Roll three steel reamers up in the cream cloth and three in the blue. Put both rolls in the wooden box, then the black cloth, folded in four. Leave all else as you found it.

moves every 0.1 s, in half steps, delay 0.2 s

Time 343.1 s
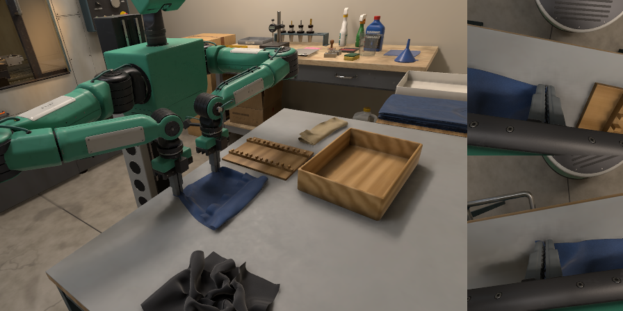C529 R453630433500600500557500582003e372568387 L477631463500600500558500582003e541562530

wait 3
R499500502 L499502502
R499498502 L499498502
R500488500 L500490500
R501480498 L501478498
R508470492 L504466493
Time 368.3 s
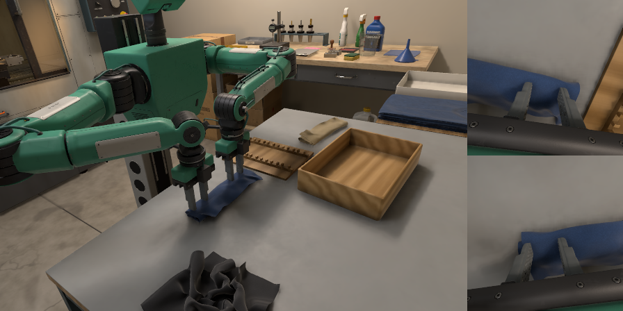C529 R469626414501600500557499582038e380567385 L493627447500600499557500582039e539561528

R486486510 L486486511
R499478504 L497478505
R510474498 L508476498
R520480489 L520482489
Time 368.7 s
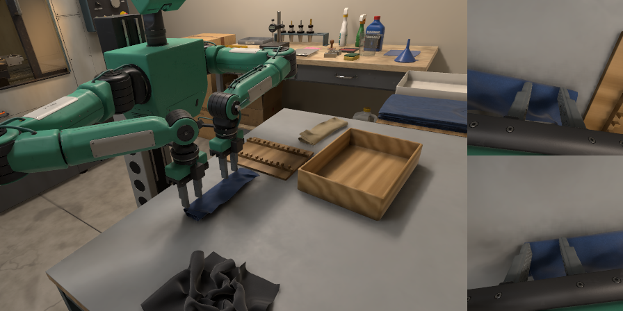C529 R466624416500600501557500582041e378567386 L489625450500600500558500582039e539560528

R526488481 L527486483
R523492484 L523492484
R514494490 L514494490
R505496497 L506496499
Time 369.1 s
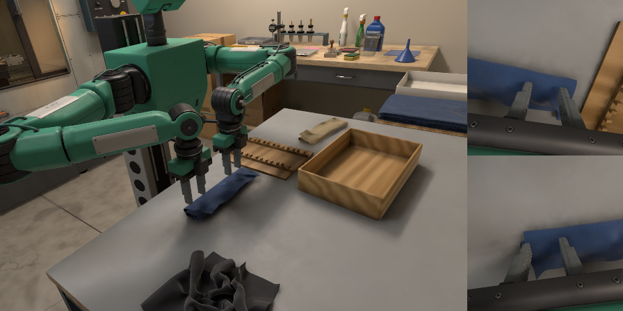C529 R470621413500600501557500582041e382567385 L494622447500600500558500582039e539559528

L502498501
hold
hold
R500498502500504500500 L501498504500502500503
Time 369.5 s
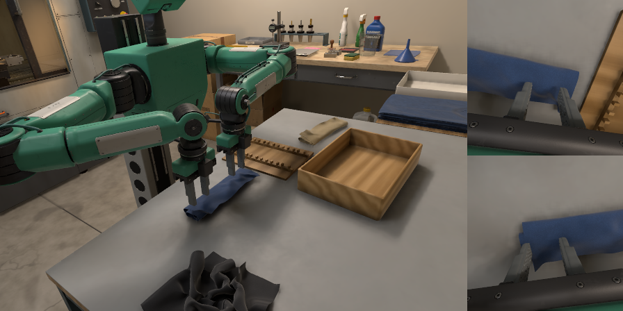C529 R472620412500600501557500582041e383567384 L495622445500600500558500582039e539559527

R498496500500508500504 L501496506500508500506
R498496499498516500500 L504496507500516500500
R497496495498524500505 L504496509498524500505
R494496493500530500500 L507496513498530500500e506492507
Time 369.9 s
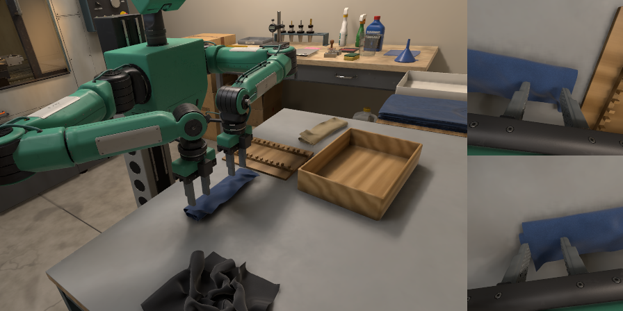C529 R472620412500600500563500578045e382567385 L496621446500600500562500578045e540559528

R494494493500534500505 L510494514500532498505e506496507
R494494493500534498500 L509494512500534498500e506500507
R494494491500534500505 L509496512500534500505
R494494493500534500500 L509496512500534500500
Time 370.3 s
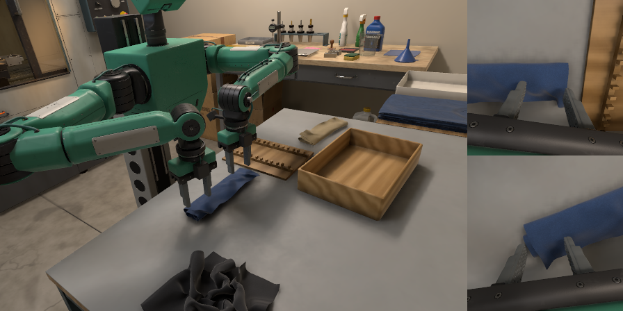C529 R471620410500600500579500561055e380567385 L498621448500600500579500561055e541559530

R497496495498534500504 L507496511500534500505
R498498499498536500500 L504498507500536500500
R498498500500536500505 L501498504500536500504
R500498502500534500500 L500498502500534500500
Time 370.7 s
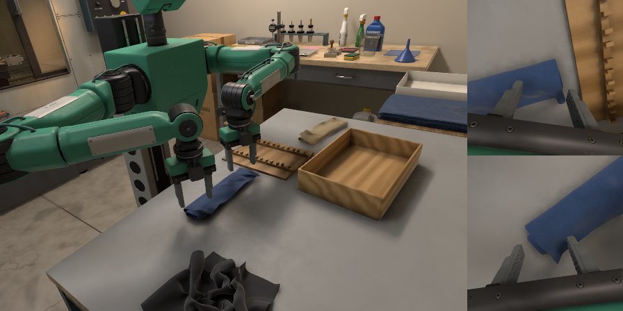C529 R470619408500600500593500538064e379567385 L499620450500600500592500538065e543559532

R501500504500534500504 L498498500500534498504
R501500504500534500500 L498500500500534498500
R501498504498534499504 L498500500500534500504e497498497
R501498504498534499500e501494498 L500500500500534500500
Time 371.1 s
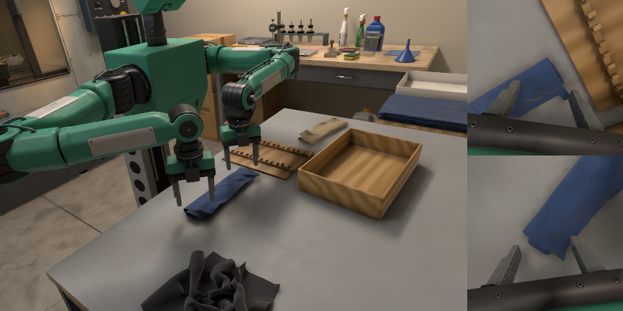C529 R470619408500600501599500513073e380567385 L499621450500600500599500513073e543560532

R501500504500534500504 L500498500500534500504
R500500502500534500500 L499500502500534500500
R501500504500534500505 L498500500500536500505
R501498504500534500500 L498500500500536498500
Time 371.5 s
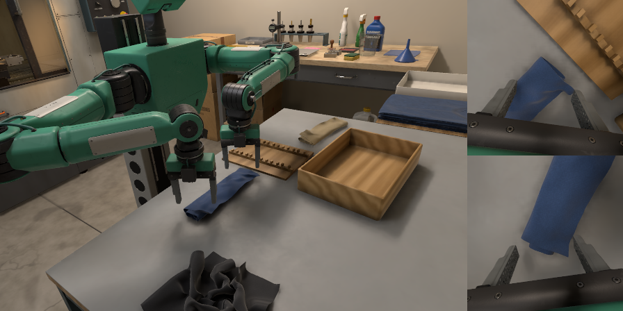C529 R470620408500600500599500487081e380566385 L499621449500600500599500488081e543560532

R501500504500536500504 L498500500500534498504
R501500504500534500500 L499500502500534500500
R501500504498534500503 L498500500500534500503
R500498502498530500500 L500500500500530500500
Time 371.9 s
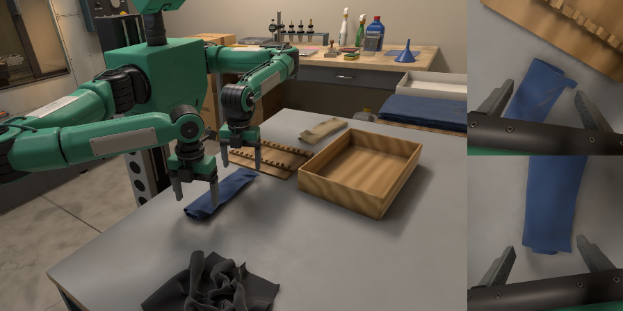C529 R471620409500600501592500462090e380567385 L499621449500600500592500462090e542561531

R500498502500526500500 L499500502500526500500
R500498502500518500500 L499498502500518500500
R501498504500512500500 L499498502500510500500
L500498502500506500500
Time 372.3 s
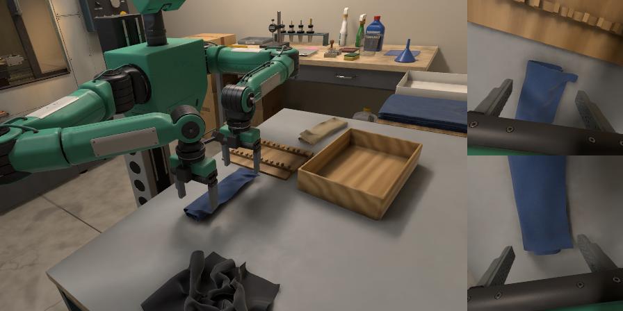C529 R471620409500600500583501445093e381567385 L499622449500600500583500445093e542561531

hold
hold
hold
R499506502 L499506502e497496497
R499516502 L499516502e497502497
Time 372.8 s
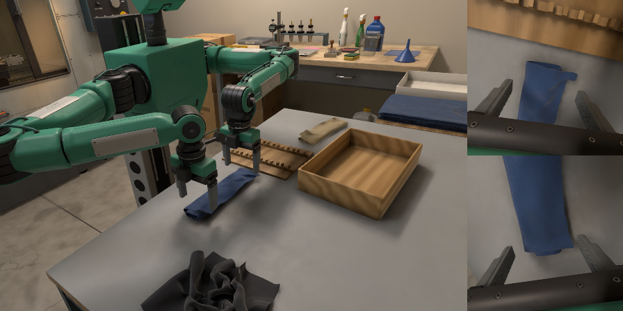C529 R471620409500600501582501442093e381567385 L499622449500600500582500442093e542562531

R500526500e504500499 L499526502
R500532500 L499532502
R500530502 L499530502
R499524504 L499524502
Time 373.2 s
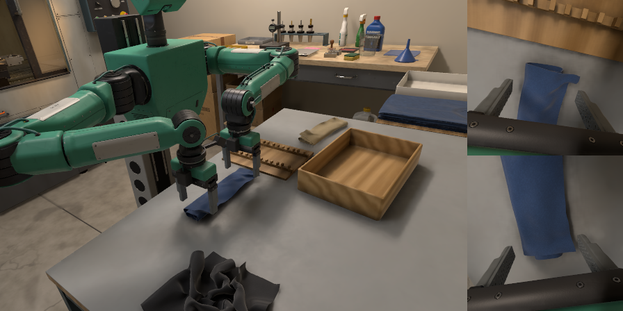C529 R471626409500600501582501443093e381567385 L499627449500600500582500442093e542563531

R499512502 L500512502
R500506502 L501506504
hold
L499500502
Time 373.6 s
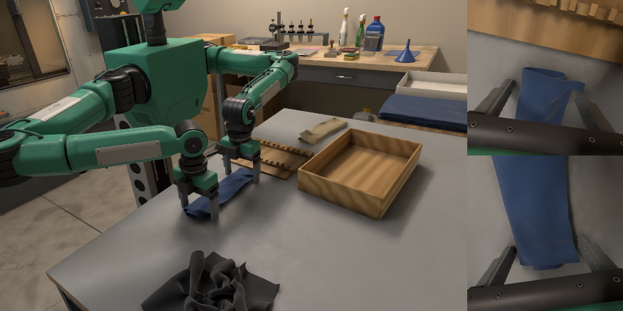C529 R471630409499600501582501443093e381568385 L499631449500600500582500442093e542565531

hold
hold
R499500502500500500490 L500498502500500500490
hold
R499498502
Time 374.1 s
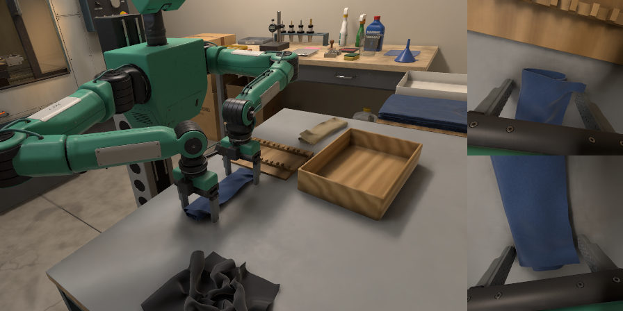C529 R471630409500600500582500442093e381568385 L499631449500600500582500442089e542565531

hold
R499498502500500500490 L499498502500500500490
hold
hold
